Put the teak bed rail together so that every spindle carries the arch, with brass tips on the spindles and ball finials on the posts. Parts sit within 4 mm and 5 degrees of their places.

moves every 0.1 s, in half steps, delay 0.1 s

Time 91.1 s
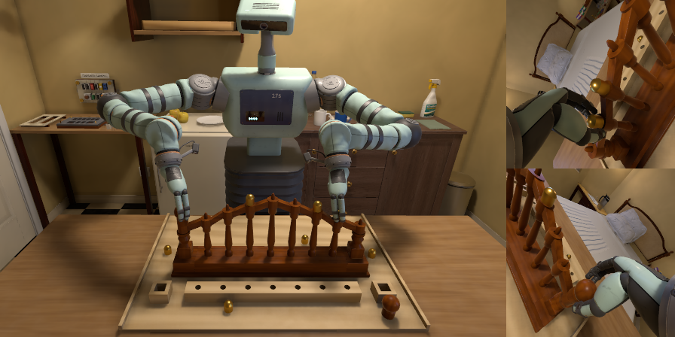C525 R458607412500600500535500406044t513511605i520567605m506567605e394560484 L556609413520598497516500599026t512480604i519441605m505442605e618575472

R496466506t500506500i500495500 L504462496500508500500t500506500i501494500m500494500
R487438513498504500500i500495500m500495500 L511438485500514500500t500509500i501491500m500491500
R468432530498510500500t500503499i500499500 L528460460500522500500
R451448545500512500500t501507499i500497500m500497499 L544500435500530500500
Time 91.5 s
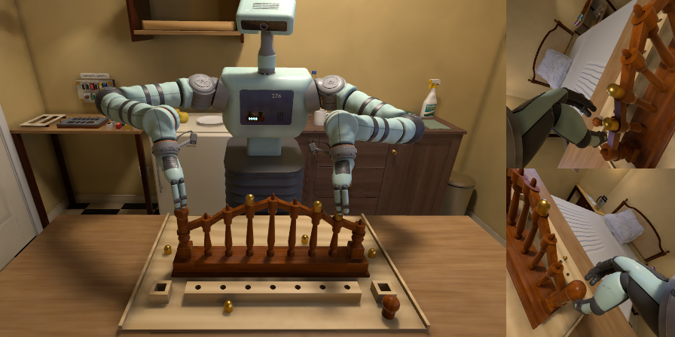C525 R455599414500600499533499405036t513515605i520564605m506563605e393556486 L558601410520598495524500597041t512487604i520434605m505434605e619571472

R447490547502514500500t500501500i500499500m500499500 L549534427498534500500
R451538541502514500500t500499500 L547554427498536500500
R466570528500514500500 L546564429498536500500
R481586517500516500500 L546568431498534500500
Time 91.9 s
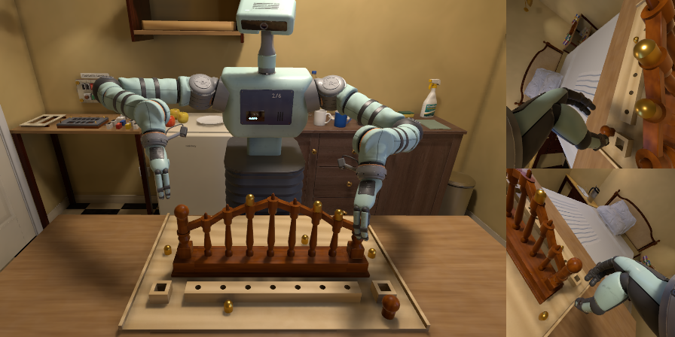C525 R444601423501600499522499403032t513517604i520562605m506562605e386550498 L568610394518598491548499588046t512490604i520431605m505431605e619575474

R491592511500516502500 L546570431498534500500
R494594506500514502500 L544570435498534500500
R496594504500514500500 L538566443498532500500
R498590504500514500500 L529560456498526500500
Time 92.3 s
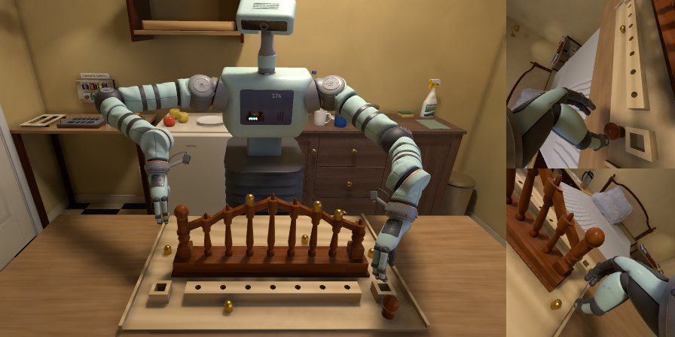C525 R442622425500600500511500401033t513516604i520562605m506562605e386559498 L578625379514598487569500572046t512490604i520431605m505431605e612580471

R498584504500514500500 L515538479498516498500
R498572504498512500500 L504512496
R500540504
hold
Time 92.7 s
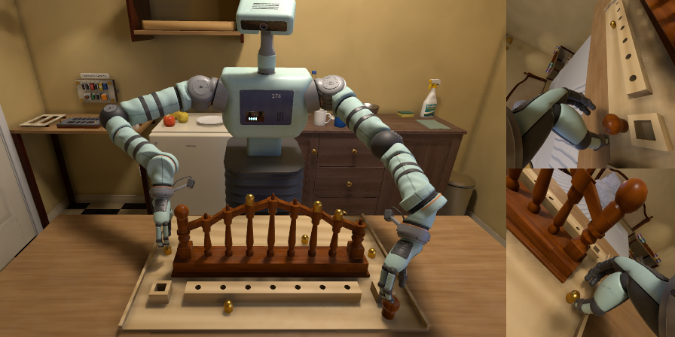C525 R441640425500600500502500400033t513516604i520562605m506562605e388571497 L580632373513598484576500565046t512490604i520431605m505431605e603582466

hold
hold
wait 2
L500496504
L500496506
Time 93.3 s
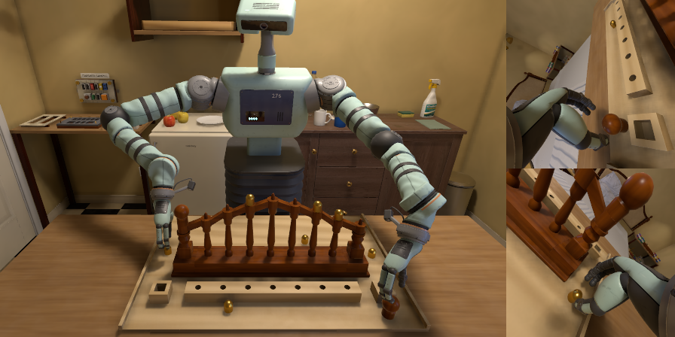C525 R442640425500600499502499400033t513516604i520562605m506562605e388573497 L580632374514598484576500565046t512490604i520431605m505431605e602582466

hold
hold
hold
R498520502502502500500 L498518502
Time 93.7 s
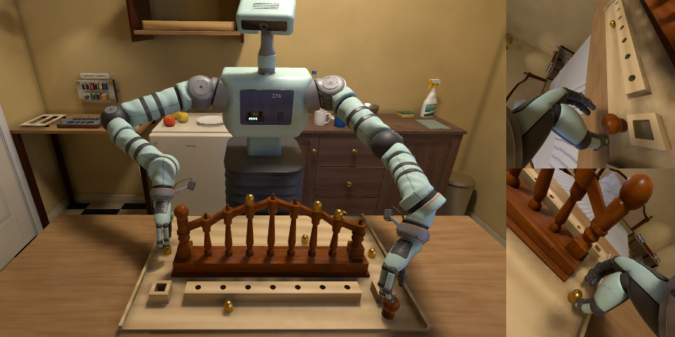C525 R442640425500600499502499400033t513516604i520562605m506562605e388573497 L580632374514598484576500565046t512490604i520431605m505431605e603582466

R496540502t500502500i500497500m500497500 L496538502t501496500i500503500m500503500
R496538502t500504500i500495500m500495500 L496542502t501494500i500505500m500505500
R498524502t500504500m500495500 L498536502i500505500m500505500
R500510502t500504500i500495500m500495500 L500518504t500495500i500505500m500505500
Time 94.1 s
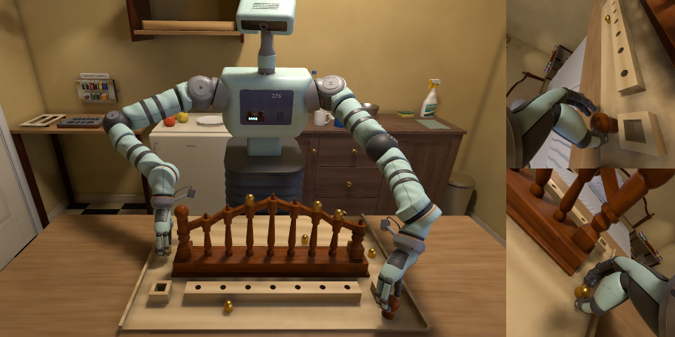C525 R441647425500600500501500400028t513519604i520559605m506559605e389577497 L580640374514598484576500565039t513486604i520435605m505434605e599584466

Rt500504500i500495500m500495500 L500502504t500501500i500505500m500505500
Rt500504500i500495500m500495500 Li500506500m500505500
Rt500504500i500495500m500494500 Li500506500m500500499
Rt500504500i500495500m500494500 L500496504i500506500m500499500
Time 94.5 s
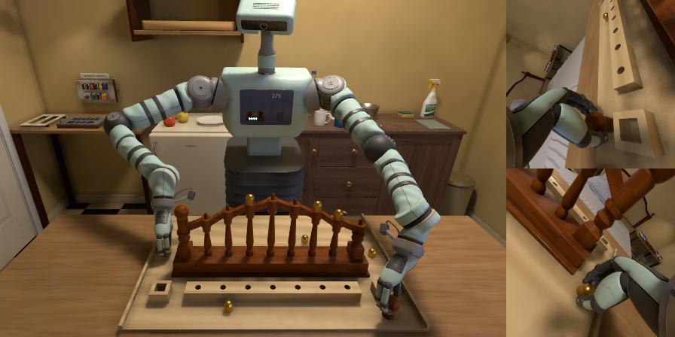C525 R441648425500600500501500400018t513523604i520553605m506553606e390578497 L580642374514598484576500565034t513487605i521441606m505440606e598585465

Rt499500500i500499500m500499500 Lt500495500i499501500m500502500
Rt500505499i499498499m500499499 Lt501490499i499502499m500505499
R502492502t501510497i499497498m499497497 L500492504t501489499
R502468502t501512496i499496498m499495497 L500464506500494500500t501490499i499505499m500505499
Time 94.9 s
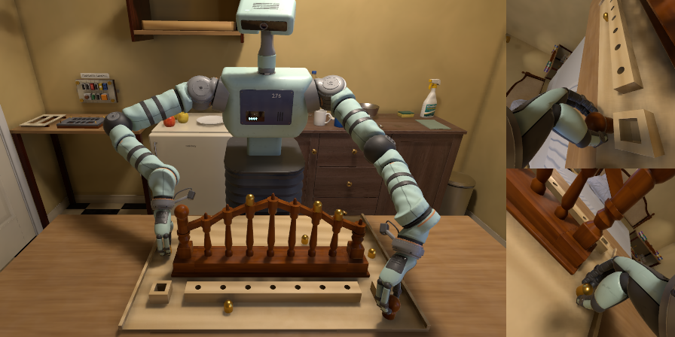C525 R441648425500600500501500400016t513523605i520552605m506551606e390578497 L580642374514598484576500565032t513486605i520441606m505441605e598585465

R500438502500498500500t501510497i499495499 L501432510498488500500
R502416502500496500500t501510498i499493499e490444495 L497412520498482502500
R506402502500494500500t501509498i499493498 L494404534500476502500t500489498i500506498m500505498
R508398499500494500500m500496499 L489406551502474500500t500488498m500506498
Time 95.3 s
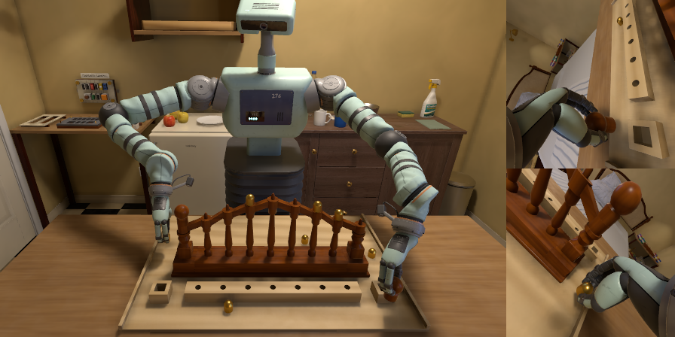C525 R441637425500600500502500400014t513525604i520553606m505550605e388570497 L579630375515598485570501571032t513485605i520442606m505441605e607582468

R510400497500494500500 L486416563500474500500
R514400495502494500500 L485426573500474502500
R520402495502494500500 L483436583502474502500t501488498i499505499
R529406490500494500500 L482446589502476500500
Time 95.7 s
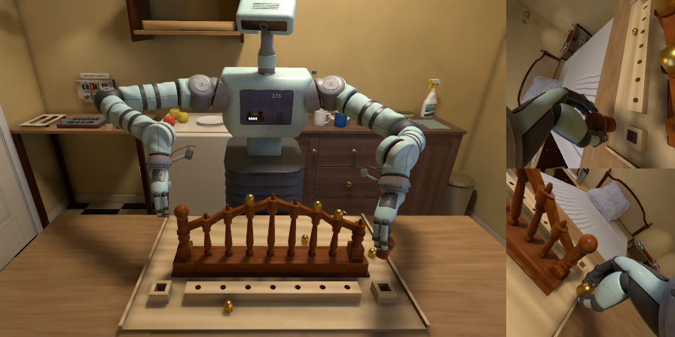C525 R443615424500600500507500400014t513525604i520552605m505550605e387558497 L576611388517598487555501584031t512485605i521442605m505441605e621576475

R539412485500494500500 L480452591502476500500
R557432478500494500500 L481464585502476502500
R574456471500492500500 L485476573502480502500
R584484467500492500500 L491486543502490500500
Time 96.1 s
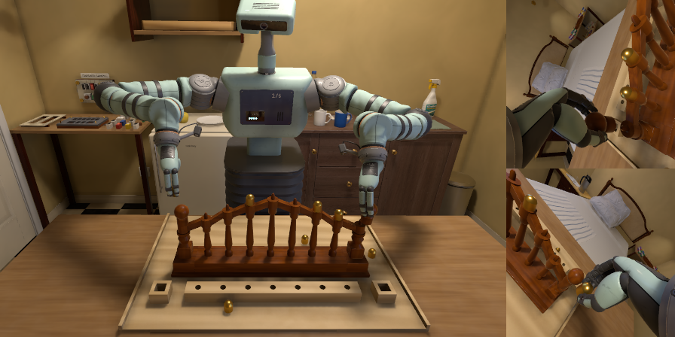C525 R454596420500600501513501401014t513525604i520552605m505550605e390552490 L572601410519598491536501593031t513485605i520442605m505441605e629569481

R586508468500494500500 L497494514502496500500
R571532475498496500500
R549542483498496498500
R524526494
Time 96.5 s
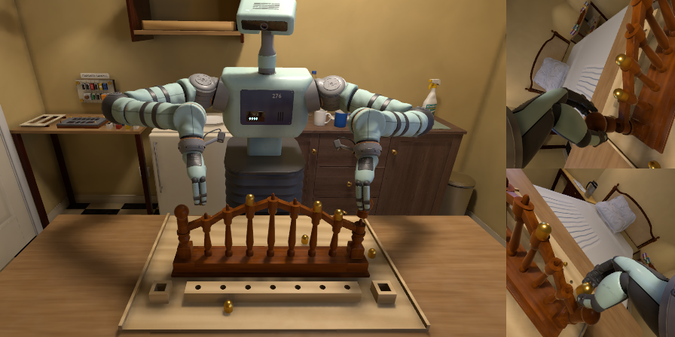C525 R471600413499600501517501401014t513525604i520552605m505550605e402558476 L571601413519598493533500594031t513485605i520442605m505441605e630568482

R504506502
hold
hold
hold
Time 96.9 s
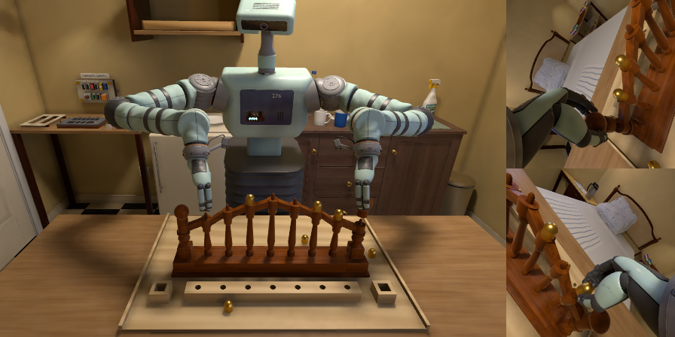C525 R472602412500600501518501402014t513525604i520552605m505550605e404561474 L571600413519598493533500594031t513485605i520442605m505441605e630567482

hold
hold
L500496500
hold
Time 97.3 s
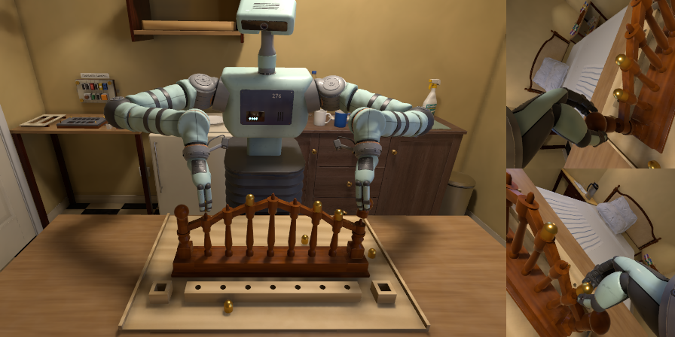C525 R473603412500600501518501402014t513525604i520552605m505550605e404561474 L571601413519598493533500594031t513485605i520442605m505441605e630568482

hold
hold
R498504502498498502500 L498506504
R496514504 L498514504
R496520504 L498520504
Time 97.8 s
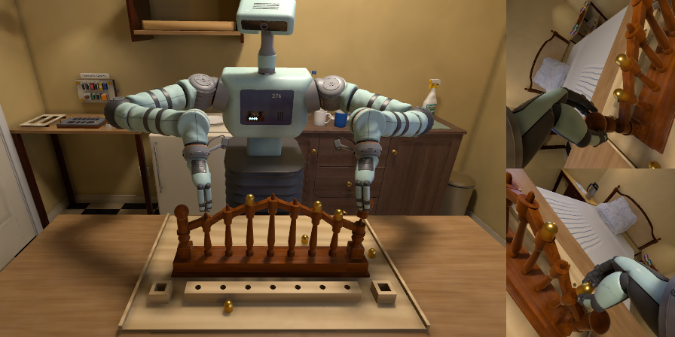C525 R472603412500600500518500402014t513525604i520552605m505550605e404561474 L571601413519598493533500594031t513485605i520442605m505441605e630568482

R498524502t500508498i499495498m500498499 L500524502t501490499i499504500m500504499
R498520502t500503500i500498500m500499500 L500520502t500497500i500501500m500501500
R500510502t500499500i500501500m500501500 L500510502t500501500i500499500m500499500
R500502502t500499500i500501500m500501500 Lt500501500m500499500
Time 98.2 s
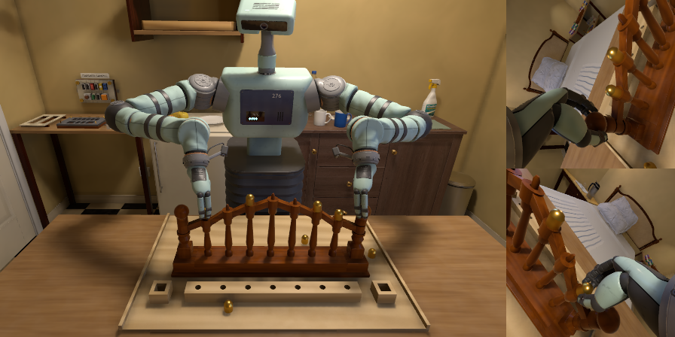C525 R472608412499600500518500402015t513524604i520552605m505550605e403564475 L571607413519598493533500594032t513486605i520442606m505441605e630571483

Rt500498500i500502500m500502500 Lt500502500i500498500m500498500
Rt500498500i500503500m500503500 Lt500502500i500498500m500498500
Rt500495500i500506500m500507500 L500498502t500505500i500493500m500493500
Rt500496500m500507500 Li500492500m500493500
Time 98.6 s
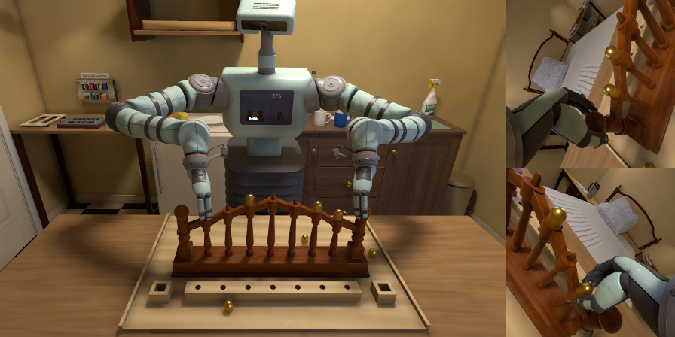C525 R472609412499600500518500402019t512522605i520555605m505553605e404564475 L571607413519598493533500594036t513488605i521440605m505438606e630571483

Lt500502500
Rm500503500
R500490502t500499500i500502500m500502500 L500490502t500496500i499504500m500504500
R502460504t500498500i500503500m500503500 L504460506t500494500m500505500
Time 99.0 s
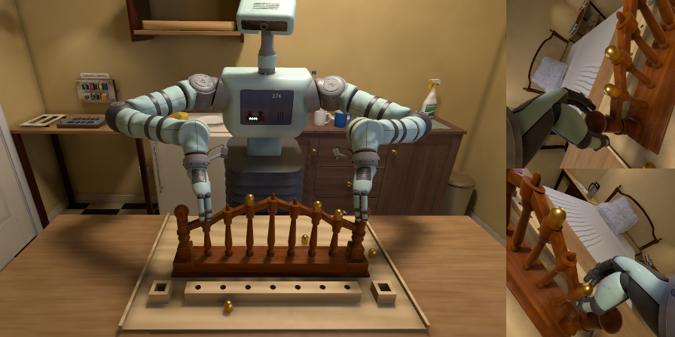C525 R472609412499600500518500402028t512519605i520560605m505559605e404564475 L571607413519598493533500594047t512491605i521432605m506432606e630571483

R504426506500498500500 L513432511500500502500i500505500m500505500
R519406509500496500500 L544448527502500506500t500498500i500501500m500501500
R535404516500496500500 L573486543505500510500t500494499i500503499m500503499
R562422526500496500500 L577528547503500510500t500498500i500501500m500501500
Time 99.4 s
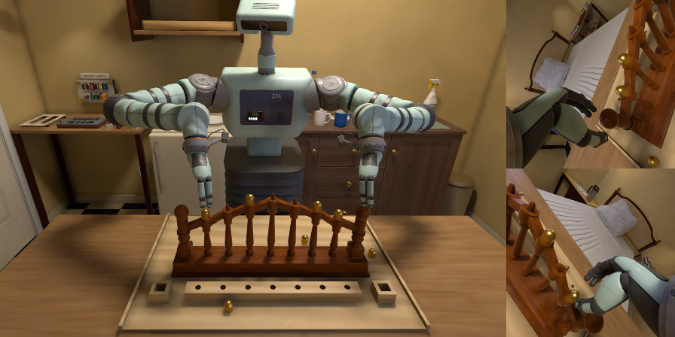C525 R473596413500600500520500402033t512517604i520563605m505562605e404557473 L575598416517598494533500594037t513486605i520437606m505437606e634565487

R584446533500496500500 L565560538503500510500t500497500i500502500m500502500
R594474536500496500500 L537586520505500510500t500501500i500499500m500499500
R594498536500496500500 L512600505505500510500
R594514536500494498500 L500606500505500510500t500501500i500499500m500499500
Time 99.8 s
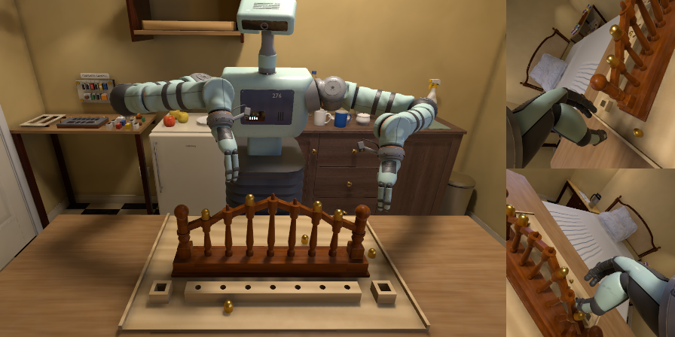C525 R490584420499600500523500403033t512517604i520563605m505562605e414549466 L589610423509599496533500594032t513483605i520438605m505438605e642566501

R593522538500494498500 L498604502503500508500
R591530538 L500594502503500508500
R591538538500496498500 L500582502503500508500
R586546537500494498500 L498546504
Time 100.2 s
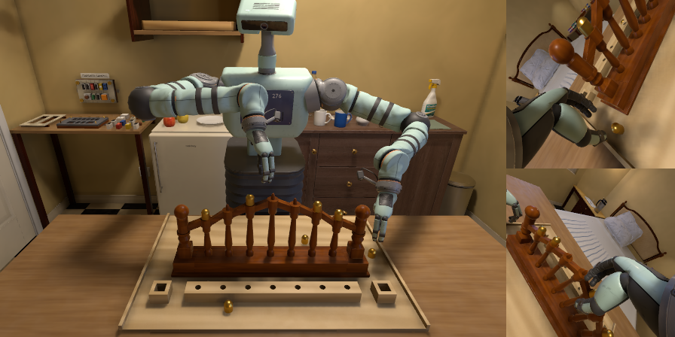C525 R512589427499600500526500403033t512517604i520563605m505562605e431550457 L589633423502600500534500594034t513484605i520437605m505437605e640579504

R578556533500494500500 L498512502
R570566530500496498500
R564574526500496498500
R554582523500496498500
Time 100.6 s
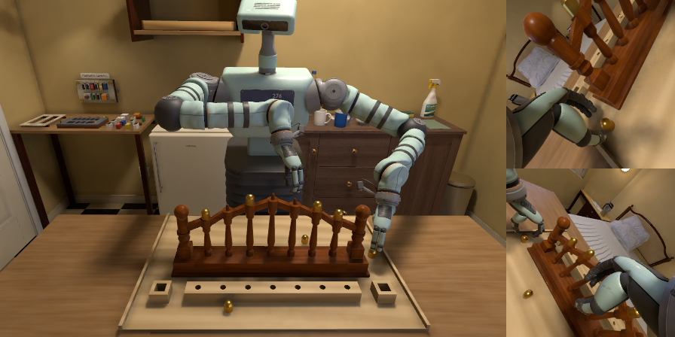C525 R530602434500600500529500404033t512517604i520563605m505562605e448557454 L589640423501600500533500594034t513484605i520437605m505437605e639582504

R541590519500496498500
R531596516500494498500
R523598513
R512594507500496498500
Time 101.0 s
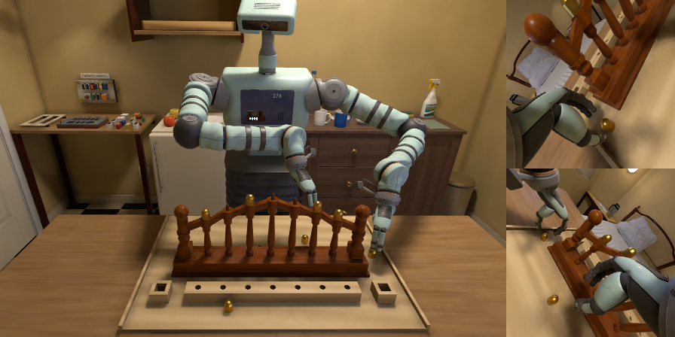C525 R541622438500600500533500406033t512517604i520563605m505562605e458571455 L589640423501600500533500594034t513484605i520437605m505437605e639582504

R504582504
R498546502500498500500
R496514502
hold
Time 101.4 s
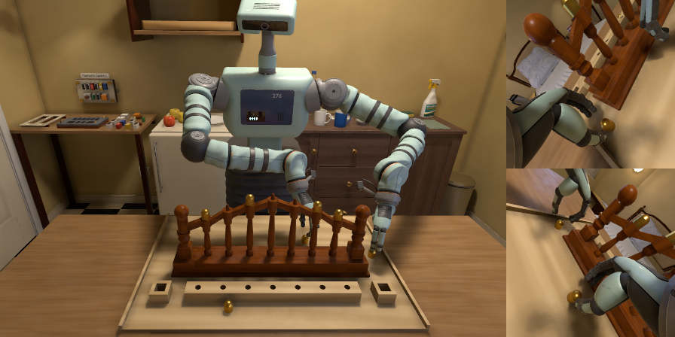C525 R543639439500600501534500406033t512517604i520563605m505562605e461581458 L589640423501600500533500594034t513484605i520437605m505437605e639582504

hold
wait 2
R496496500 L496496502
L496494502
R498496500
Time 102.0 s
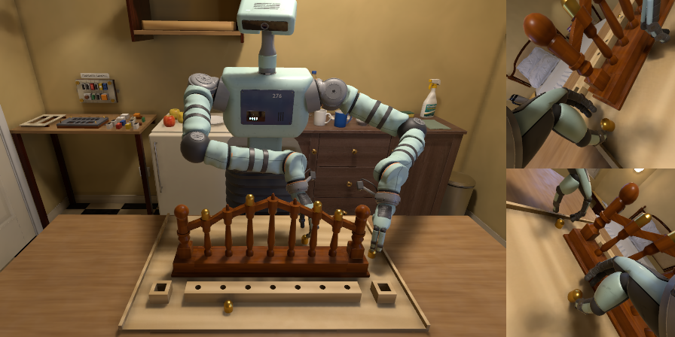C525 R543640439500600500535500406033t512517604i520563605m505562605e460582459 L589640423501600500533500594034t513484605i520437605m505437605e639582504

L498496502
hold
hold
R496520502498500498500 L496520502
R494540502t500504500i500497500m500497500 L494540502500500502500t500497500i500503500m500503500
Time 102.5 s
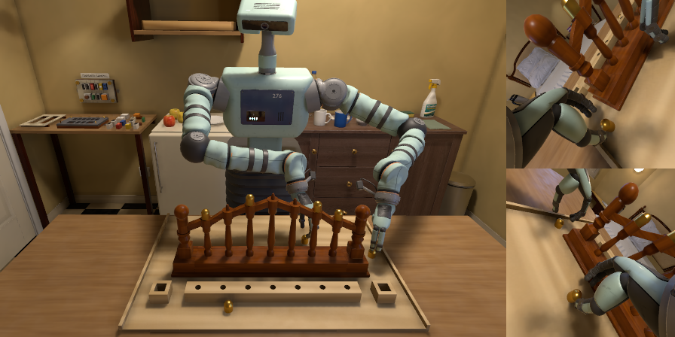C525 R543640438500600501535500406033t512517604i520563605m505562605e460582459 L589640423501600500533500594034t513484605i520437605m505437605e639582504

R496538502498498500500t500506500i500494500m500495500e502516506 L496538502t500494500i500505500m500505500
R496526502m500495500 L498524502i500505500m500505500
R498510500500500500500t500505500i500494500m500495500 L498510502t500495500i500505500m500505500
R498500502t500504500i500494500m500495500 Lt500495500i500505500m500505500
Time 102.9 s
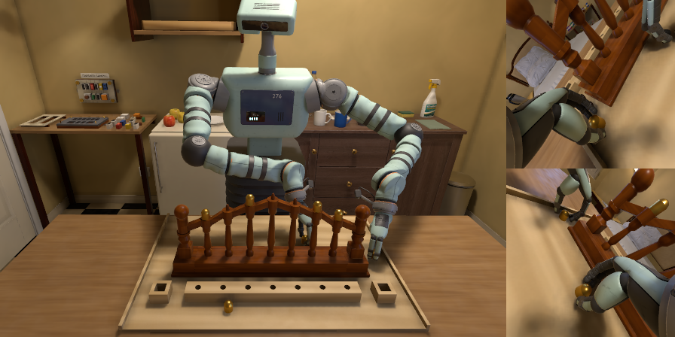C525 R542648438500600499536499407024t512521605i520558606m505558605e460585460 L588648423500600500533500594026t513480605i520442605m505441605e637587504

Rt500504500i500494500m500495500 Lt500496500i500505500m500505500
Rt500504500i500494500m500495500 Lt500496500i500505500m500505500
Rt500499500i499499500m500495500 Lt500500499m500505500
Rm500495500 Lt500496499i500501499m500501499
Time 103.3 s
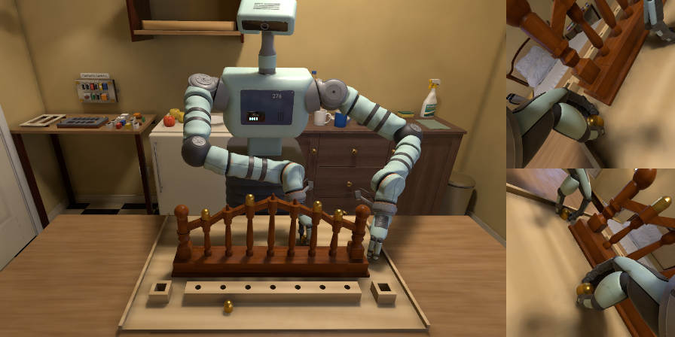C525 R542648438500600499535499406016t512524605i521553606m505552606e460586460 L588648423500600500533500594017t513476605i520447606m505446606e637588504

Rt501506499i499496499m500499499 Lt501491498i499502499m500502499
R498492502t501512497i499493498m500499498 L498492502t501486497i499503499m500503498
R498466502 L498462502t501488497i499505499
R496434500500502500500m500497498 L498428502i499507498m499506498
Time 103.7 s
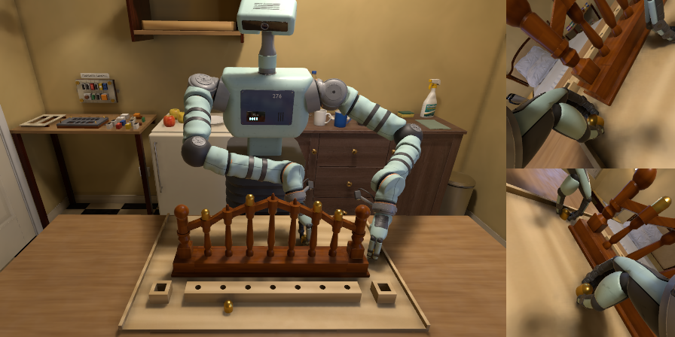C525 R542648438500600500535500406015t512524605i520552606m505551605e460585460 L588648423500600500533500594015t513474605i520447605m506447605e637587504

R490412499500504500500m500496499 L498406502
R486400497500506500500i499493498e487442481 L498392502
R480396493500506500500t502511497e483436481 L496388502
R471398492500504500500t502512497i499492498m500495498e475438486 L492388501
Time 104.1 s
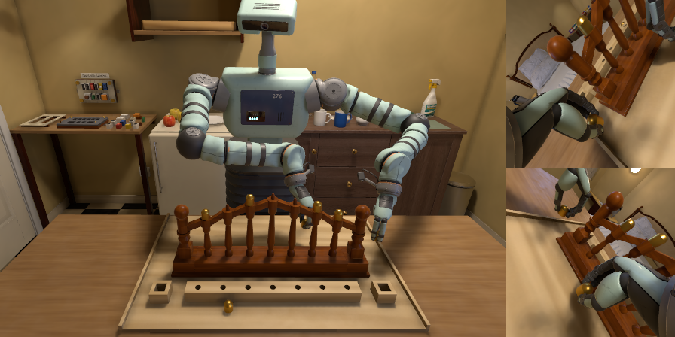C525 R540630437500600499533499406014t512525605i520552606m505551605e458576457 L588629423500600500533500594014t513474605i520447605m505448605e641576504

R463402486500504500500e467438488 L486390499
R455406481500506500500 L478390499
R446412477500506500500i498492497 L468394498
R438418474500504500500 L458398495
